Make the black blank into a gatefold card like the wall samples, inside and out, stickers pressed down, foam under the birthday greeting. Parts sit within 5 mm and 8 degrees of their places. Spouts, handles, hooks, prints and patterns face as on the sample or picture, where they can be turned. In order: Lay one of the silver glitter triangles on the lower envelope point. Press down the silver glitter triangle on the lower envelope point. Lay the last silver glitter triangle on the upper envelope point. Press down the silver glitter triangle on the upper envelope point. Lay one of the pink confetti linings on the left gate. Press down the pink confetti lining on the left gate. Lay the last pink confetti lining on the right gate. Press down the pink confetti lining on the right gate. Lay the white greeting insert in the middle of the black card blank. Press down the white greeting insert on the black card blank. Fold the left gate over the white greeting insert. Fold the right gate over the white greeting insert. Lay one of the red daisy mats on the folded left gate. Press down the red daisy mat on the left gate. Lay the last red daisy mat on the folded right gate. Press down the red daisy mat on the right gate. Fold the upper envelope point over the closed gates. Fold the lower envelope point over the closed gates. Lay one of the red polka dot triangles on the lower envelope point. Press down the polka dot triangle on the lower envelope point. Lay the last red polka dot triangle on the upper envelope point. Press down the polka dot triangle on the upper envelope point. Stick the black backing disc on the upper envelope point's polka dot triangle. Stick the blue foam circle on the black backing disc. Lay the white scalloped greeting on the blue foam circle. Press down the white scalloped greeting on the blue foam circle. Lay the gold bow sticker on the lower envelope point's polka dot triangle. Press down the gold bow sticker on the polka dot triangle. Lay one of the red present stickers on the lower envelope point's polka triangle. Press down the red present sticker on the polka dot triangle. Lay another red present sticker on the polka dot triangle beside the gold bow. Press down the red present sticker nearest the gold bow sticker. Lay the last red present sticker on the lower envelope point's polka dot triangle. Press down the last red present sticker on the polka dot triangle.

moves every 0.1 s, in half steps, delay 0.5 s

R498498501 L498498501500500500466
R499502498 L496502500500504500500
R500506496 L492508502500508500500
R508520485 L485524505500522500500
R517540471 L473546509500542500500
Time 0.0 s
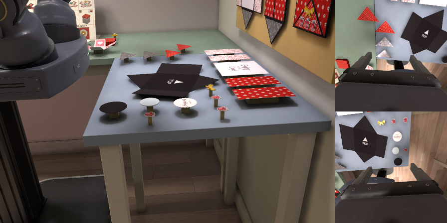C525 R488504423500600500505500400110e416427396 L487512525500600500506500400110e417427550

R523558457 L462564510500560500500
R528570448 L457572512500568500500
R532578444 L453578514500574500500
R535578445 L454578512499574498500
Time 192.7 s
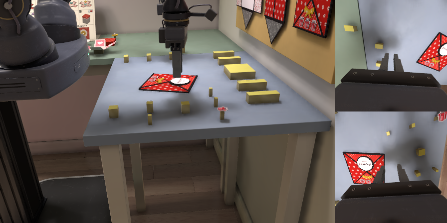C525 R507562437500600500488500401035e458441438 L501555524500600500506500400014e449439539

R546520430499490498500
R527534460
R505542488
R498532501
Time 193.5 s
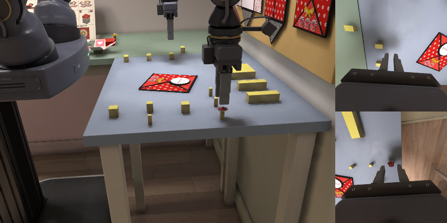C525 R529566401500600500504500400035e473455417 L501555524500600500506500400014e449439539

hold
hold
hold
R498498501
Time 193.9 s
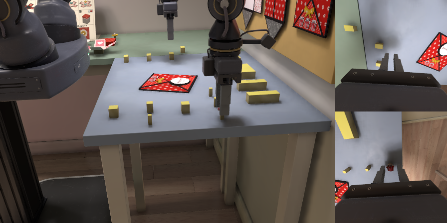C525 R529571401500600500504500400035e475458416 L501555524500600500506500400014e449439539

hold
hold
R498498501500500500484
hold
hold
R498498501
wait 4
R498496501
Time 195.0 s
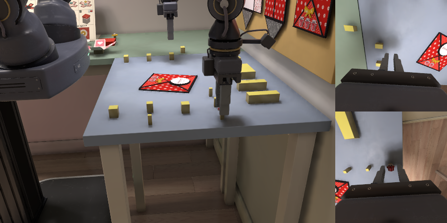C525 R529571401500600500504500400032e475458417 L501555524500600500506500400014e449439539

R498492501
R496478502e494490510
R495458503
R480454523500504500500
R458468555500508500500
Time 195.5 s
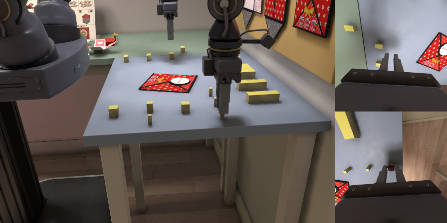C525 R529571401500600500504500400023e475458417 L501555524500600500506500400014e449439539

R440486577500510500500
R435496584500512500500
R433498585501512502500
R433498585501512502500
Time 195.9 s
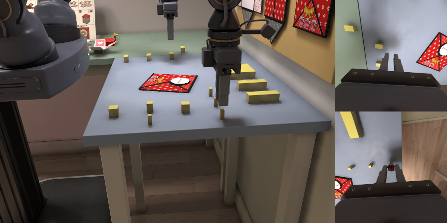C525 R528565402500600500503500400023e473455418 L501555524500600500506500400014e449439539

R434498587500512500500
R434500587500512500500
R433500585500512500500
R433498585500512500500
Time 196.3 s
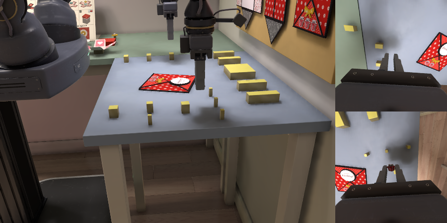C525 R516563419500600500495500400023e465446426 L501555524500600500506500400014e449439539

R433498585501512502500e457490562
R433500585501512502500
R442510576500510500500
R455524558500508500500
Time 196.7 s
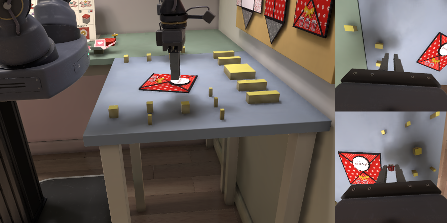C525 R502563438500600500486500401023e457440438 L501555524500600500506500400014e450439539

R472530534
R487524513
R496512502
hold
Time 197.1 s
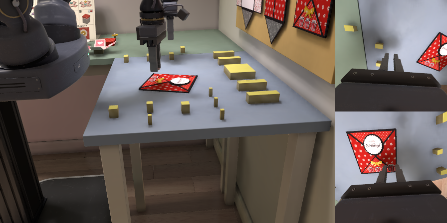C525 R488563458500600500477500403023e448438451 L501555524500600500506500400014e450439539

hold
hold
hold
R499500498
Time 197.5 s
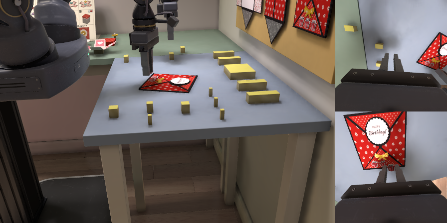C525 R483568464500600499474499403023e446440459 L501555524500600500506500400014e450439539

hold
R498500496
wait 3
R498504501
R498510501
R499520498
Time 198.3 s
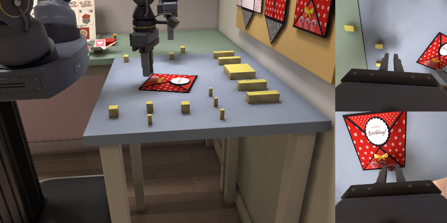C525 R483569464500600500474500403023e447441458 L501555524500600500506500400014e450439539

R498528496
R499524498
R497514499502500499510
R497504499502500499506
hold
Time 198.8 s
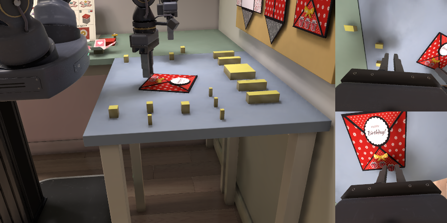C525 R483570464500600500474499403023e448441459 L501555524500600500506500400014e450439539

hold
hold
hold
hold
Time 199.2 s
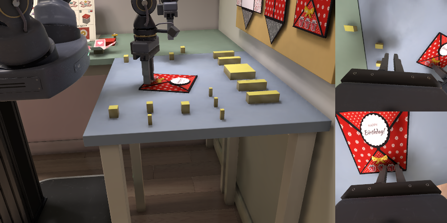C525 R483575464500600500474500403023e452444459 L501555524500600500506500400014e450439539

hold
hold
R499494498
R499492498500500500478
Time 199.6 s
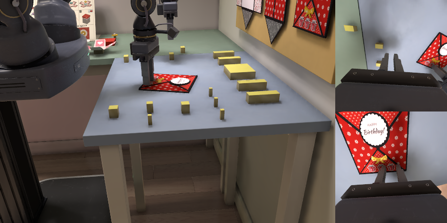C525 R483575464500600500474500403029e452444459 L501555524500600500506500400014e450439539

R499494498
hold
R500498500
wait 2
R497500499
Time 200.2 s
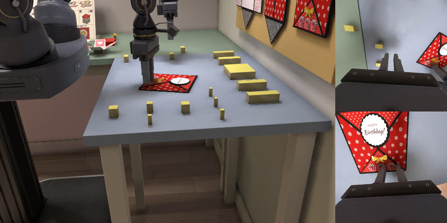C525 R483574464500600500474500403028e452444459 L501555524500600500506500400014e450439539

R497508499
R497514499
R499510498
hold
hold
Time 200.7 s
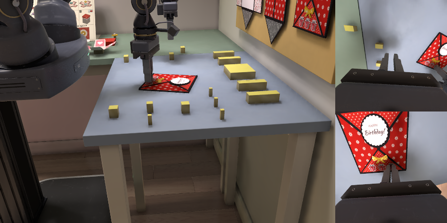C525 R483574464500600500474500403004e451444459 L501555524500600500506500400014e450439539

R497498499
R499488498
R499458494
R501432484500498500536
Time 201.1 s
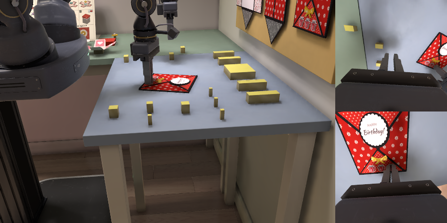C525 R483575464500600500474500403004e453445459 L501555524500600500506500400014e450439539

R507430452500490500500
R514442421500484500500
R518454402500480500500
R518464397500480500500
R520468396500480500500
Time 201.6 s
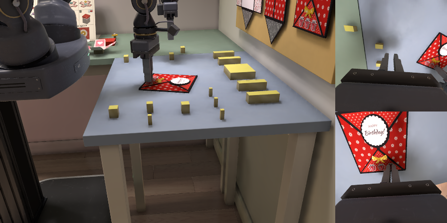C525 R483572463500600500474500403004e450442458 L501555524500600500506500400014e450439539

R519470399497480499500
R518470406497480499500
R513476424500484500500e495494458
R507484452500490500500e498498479
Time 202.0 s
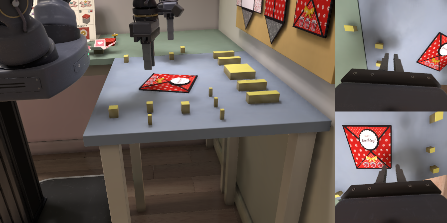C525 R486559448500600501485501401032e445433443 L501555524500600500506500400014e450439539

R504492476e499500489
hold
R499498498
hold
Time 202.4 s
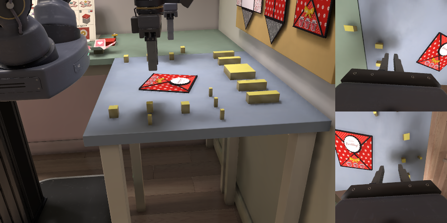C525 R490552426500600500500500400040e443430427 L501555524500600500506500400014e450439539

hold
hold
hold
hold
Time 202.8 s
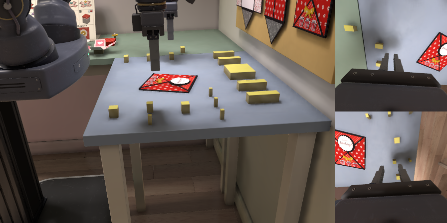C525 R491550419500600500505500400040e442430423 L501555524500600500506500400014e450439539

R497500504
hold
hold
hold
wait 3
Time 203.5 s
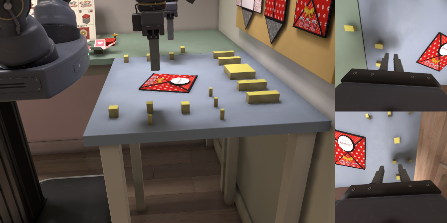C525 R491550419500600500505500400040e442430423 L501555524500600500506500400014e449439539

hold
hold
hold
hold
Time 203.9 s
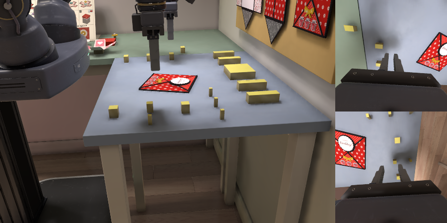C525 R491550419500600500505500400040e442430424 L501555524500600500506500400014e450439539

hold
hold
hold
hold
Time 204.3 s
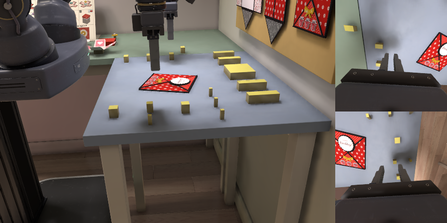C525 R491550419500600500505500400040e442430424 L501555524500600500506500400014e450439539

done
